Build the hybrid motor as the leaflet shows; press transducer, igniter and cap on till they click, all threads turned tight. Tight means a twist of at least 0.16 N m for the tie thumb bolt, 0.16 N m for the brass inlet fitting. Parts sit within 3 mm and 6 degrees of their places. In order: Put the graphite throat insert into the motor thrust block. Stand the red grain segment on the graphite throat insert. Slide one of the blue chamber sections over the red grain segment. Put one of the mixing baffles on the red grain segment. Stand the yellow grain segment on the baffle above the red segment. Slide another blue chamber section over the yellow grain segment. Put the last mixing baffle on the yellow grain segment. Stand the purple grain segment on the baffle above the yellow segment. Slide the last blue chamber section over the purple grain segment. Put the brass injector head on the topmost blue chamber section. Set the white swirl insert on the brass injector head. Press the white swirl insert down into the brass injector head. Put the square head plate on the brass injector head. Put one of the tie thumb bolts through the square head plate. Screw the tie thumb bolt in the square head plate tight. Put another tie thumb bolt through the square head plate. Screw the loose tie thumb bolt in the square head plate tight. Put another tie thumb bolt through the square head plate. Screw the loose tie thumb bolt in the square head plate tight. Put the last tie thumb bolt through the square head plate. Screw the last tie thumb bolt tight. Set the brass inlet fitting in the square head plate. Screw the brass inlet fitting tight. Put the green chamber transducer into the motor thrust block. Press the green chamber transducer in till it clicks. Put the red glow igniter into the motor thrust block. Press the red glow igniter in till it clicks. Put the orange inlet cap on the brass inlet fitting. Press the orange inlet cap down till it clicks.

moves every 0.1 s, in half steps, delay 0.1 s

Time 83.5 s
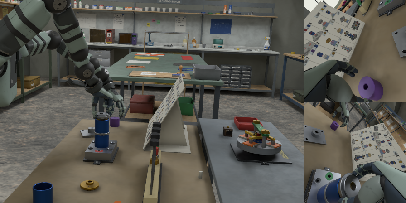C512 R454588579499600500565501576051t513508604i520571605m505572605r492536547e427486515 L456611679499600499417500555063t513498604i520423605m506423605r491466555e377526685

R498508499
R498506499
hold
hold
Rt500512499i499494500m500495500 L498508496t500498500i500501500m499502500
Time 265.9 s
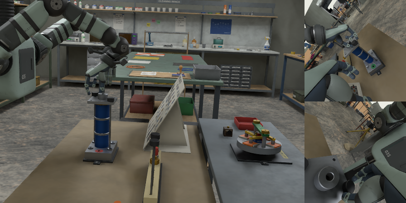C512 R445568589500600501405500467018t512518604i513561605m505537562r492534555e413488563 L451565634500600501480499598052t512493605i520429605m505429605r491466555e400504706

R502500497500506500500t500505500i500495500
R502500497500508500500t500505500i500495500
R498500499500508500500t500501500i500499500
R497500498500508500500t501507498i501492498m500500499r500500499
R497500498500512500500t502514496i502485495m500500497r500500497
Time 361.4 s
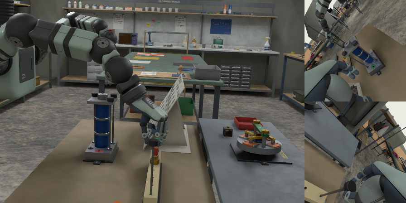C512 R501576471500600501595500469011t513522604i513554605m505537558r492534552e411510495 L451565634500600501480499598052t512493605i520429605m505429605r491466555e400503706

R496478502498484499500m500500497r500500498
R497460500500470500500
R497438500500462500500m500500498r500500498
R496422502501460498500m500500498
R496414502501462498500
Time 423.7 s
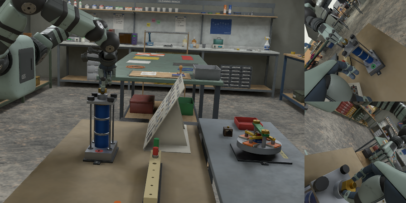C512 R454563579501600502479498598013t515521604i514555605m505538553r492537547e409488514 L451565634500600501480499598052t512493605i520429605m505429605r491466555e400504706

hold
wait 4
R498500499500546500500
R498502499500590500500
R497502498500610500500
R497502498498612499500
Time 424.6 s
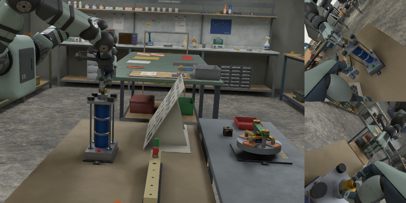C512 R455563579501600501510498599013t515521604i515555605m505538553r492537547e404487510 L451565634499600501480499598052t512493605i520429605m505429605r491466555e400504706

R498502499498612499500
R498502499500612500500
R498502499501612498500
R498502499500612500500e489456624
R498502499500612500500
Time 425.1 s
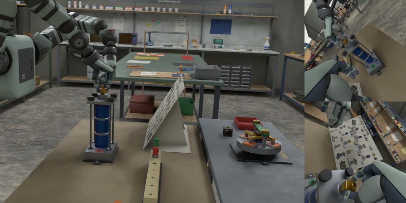C512 R454563579501600500590499543013t514521604i515555605m505538553r492537547e396475522 L451565634500600501480499598052t512493605i520429605m505429605r491466555e400503706

R498502499500612500500
R498502499498612499500
R498502499498614499500e529528612
R497502498500614500500
R497502498503606500500
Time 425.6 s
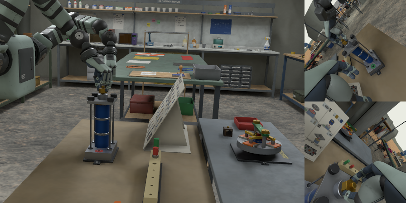C512 R454563579501600498585498447013t514521604i515555605m505538553r492537547e397473555 L451565635500600501480499598052t512493605i520429605m505429605r491466555e400503706

R496502499500568500500
R496502499500526500500t503521494i502481493
hold
hold
R499502502502498501500t502517496i500484495
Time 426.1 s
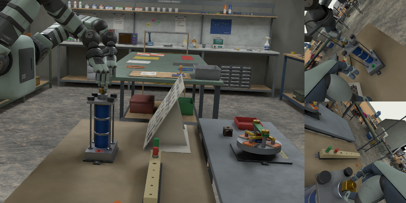C512 R454563578500600499548499412013t514521604i516554605m505538553r492537547e401479566 L451565634500600501480499598052t512493605i520429605m505429605r491466555e400503706

R499502502504494501500t500506499i499495499
R499502502504492501500t500499500i499500500
R497502500502486501500i501500500
R497502500499452502500t500499500i501500500
R497500500499416502500t500499500i501500500e489472430
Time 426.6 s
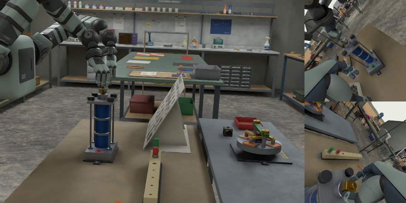C512 R454563579500600500553500415015t514520604i515557606m505538553r492537547e400478564 L451565634500600501480499598052t512493605i520429605m505429605r491466555e400503706

R497498498500400500500t500497499i501502499
R497500498503398500500t499493499i500506499m500499503r500499502
R498500499502398501500t499493500i499507499m500500505r500498505
R500498500500396500500t499496501i498507500m500500505r500498505
R498498499500396500500t499499501i497503500m500500505r500498506
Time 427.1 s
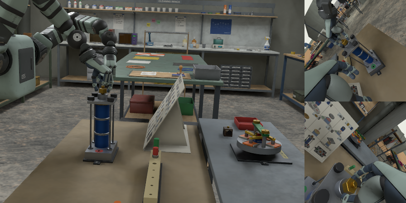C512 R454563579500600500599500484024t514514604i515563605m505537555r492536549e397472541 L451565634500600501480499598052t512493605i520429605m505429605r491466555e400503706

R498500496500396500500t499501500i498500500m500499504r500499504
R498500496500398500500m500499504
R500498497500396500500t500501500e521558412
R498498499498396499500r500500501
R500500500498396499500
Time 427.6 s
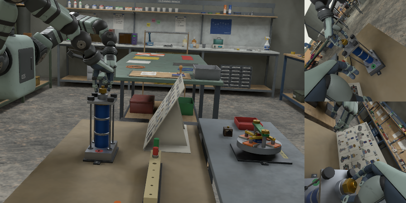C512 R454563579500600500571500570025t513513604i513565605m505536562r492534555e400483511 L451565634500600501480499598052t512493605i520429605m505429605r491466555e400504706

R499498502500396500500
R497500500500396500500
R497500500500396500500
R497500500500396500500
R496498499500396500500
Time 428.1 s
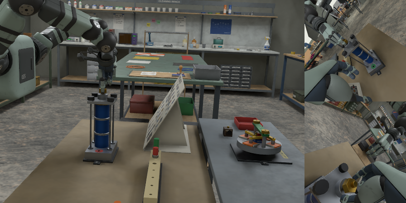C512 R455563579501600500484500599025t513514604i513565605m505536562r492534555e409489513 L451565634500600501480499598052t512493605i520429605m505429605r491466555e400504706

R496498499500396500500
R496500499500398500500
R496500499500398500500
R496498499497398500500
R496498499497404500500
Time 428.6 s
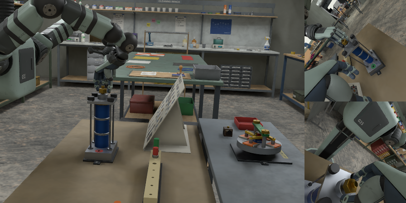C512 R455563579501600501411500545025t513514604i513565605m505537562r492534555e418490536 L451565634500600501480499598052t512493605i520429605m505429605r491466555e400503706

R496498499500440500500
R497498498500478500500
hold
hold
R497500498
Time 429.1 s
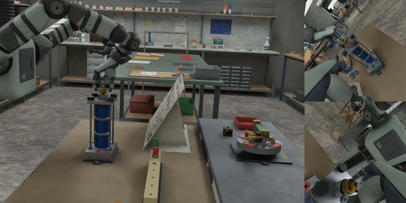C512 R454563579500600501400500500025t513514604i513565605m505537562r492534555e418490549 L451565634500600501480499598052t512493605i520429605m505429605r491466555e400503706

hold
R496498499500490500500t500503500i500497500
R496498499500470500500t500507500i500494500
R496498499500468500500t500510500i500491500
R497500500500486500500t500503500i500497500
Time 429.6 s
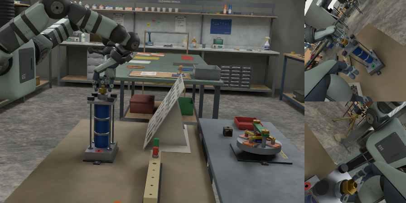C512 R454563579500600501400500490021t513516604i513563605m505536562r492534555e418490552 L451565634500600501480499598052t512493605i520429605m505429605r491466555e400504706

R498500499500502500500t500509498i501491498m500500498r500500498
R498500496500508500500t501515496i502486496m500500497
R498498496501530498500t501518494i502482494r500500497
R497498498501568498500t502517495m500500497
R497500498501596498500t503518495i503482495m500500497r500500498
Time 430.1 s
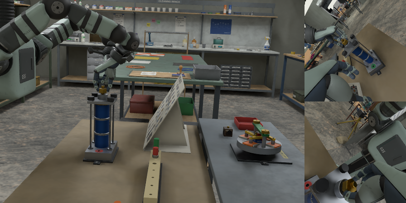C512 R454563580500600501400500494012t512522604i513557605m505537560r492534553e418490551 L451565634500600501480499598052t512493605i520429605m505429605r491466555e400503706

R497498498502606501500r500500498
R497498498502608501500m500500497r500500498
R497500498500608500500e477504390
R497500498501608498500m500500498r500500498
R497500498501606498500t504519494m500500498r500501498
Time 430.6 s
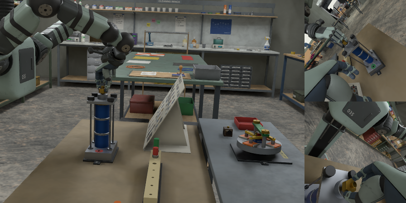C512 R454563580500600501436500577012t512522604i514556605m505537555r492534551e415490524 L451565634500600501480499598052t512493605i520429605m505429605r491466555e400503706

R497500498500608500500
R497500498500608500500
R496500499500608500500i501483494m500501499r500501498
R496500499500606500500
R497500500500608500500
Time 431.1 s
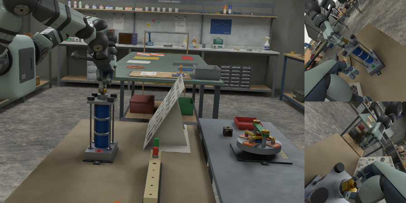C512 R454563579500600500529500596012t512522604i514556605m505537553r492535548e404488507 L451565634500600501480499598052t512493605i520429605m505429605r491466555e400503706

R497500500500608500500
R496500502498608499500
R496500502498606499500e492450613
R496500502500608500500
R497500500500608500500
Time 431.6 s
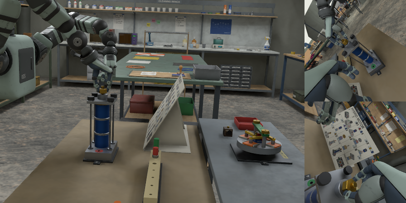C512 R454563579500600500592500538012t513523604i512556605m505538553r492535547e399476523 L451565634500600501480499598052t512493605i520429605m505429605r491466555e400503706

R497500500498608499500
R497500500498610499500
R497500500500610500500
R499500502500608500500
R496500502500586500500
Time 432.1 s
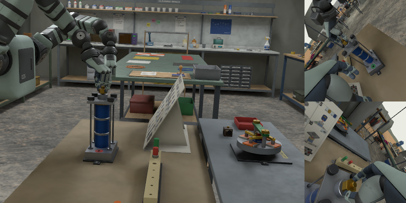C512 R454563579500600500577500437012t513522604i512556605m505538553r492535547e399475556 L451565635500600501480499598052t512493605i520429605m505429605r491466555e400504706

R496500502500544500500
hold
hold
hold
hold
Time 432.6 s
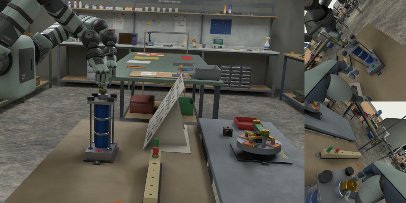C512 R454563579500600500548500412012t513522604i512556605m505538553r492535547e401479565 L451565634500600501480499598052t512493605i520429605m505429605r491466555e400503706

hold
R497502500
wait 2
R498502499500498500500t502513496i502486496r500501500
R497502498500494500500t501504499i501495499r500501500
R497500498500492500500t500499500i500501500r500499500
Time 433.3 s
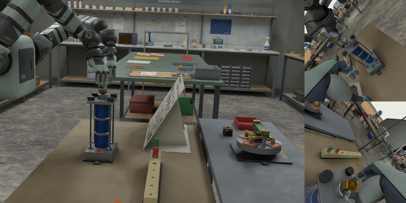C512 R454563579500600500549500413012t513523604i512557605m505538553r492536547e401479566 L451565634500600501480499598052t512493605i520429605m505429605r491466555e400504706

R497500498500486500500r500499500
R498502499500452500500t500499500e497484459
R500500497500416500500t500499500i500501500
R498498496502398501500t500497500i500502500
R495498496500394500500t499492500i500506500m500499503r500499502
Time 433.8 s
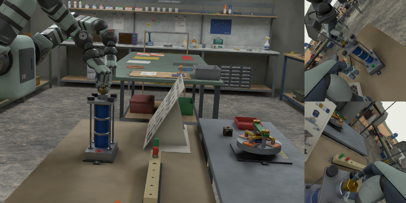C512 R454564580500600500582500442016t514520604i512560605m505538553r492535547e400476557 L451565635499600501480499598052t512493605i520429605m505429605r491466555e400503706

R497500498500394500500t499492500i501507500m500499506r500499504
R498500499500392500500t499494500m500499506r500499506
R500498497500394500500t500499500i501501500m500500505r500500506e513536358
R500498497500394500500m500500504
R500500497500392500500i500498500r500500503
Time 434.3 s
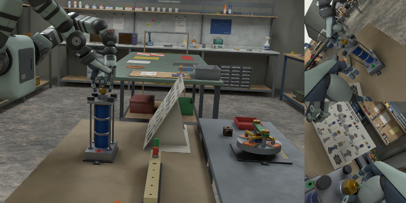C512 R454563580500600500594500535026t513513604i513566605m505536560r492534553e399476525 L451565634500600501480499598052t512493605i520429605m505429605r491466555e400504706

R500498497500392500500
R498498499498392499500m500500501
R497498500500392497500
R497500500501392498500
R498500499500392500500
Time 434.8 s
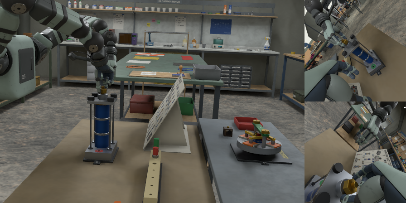C512 R454563579501600501523499597025t513514604i513565605m505536562r492534555e403488507 L451565634500600501480499598052t512493605i520429605m505429605r491466555e400504706

R498500499500392500500
R496498502500392500500
R496498502498394499500
R494500501497394500500
R496500499499392502500
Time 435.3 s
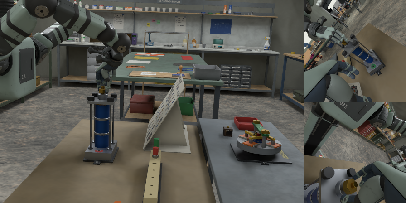C512 R455563579501600501432500574025t513514604i513565605m505536562r492534555e415490523 L451565634500600501480499598052t512493605i520429605m505429605r491466555e400504706

R496498499499392502500
R497498498500394500500
R495498496500402500500
R495498496500438500500
R497498498500476500500
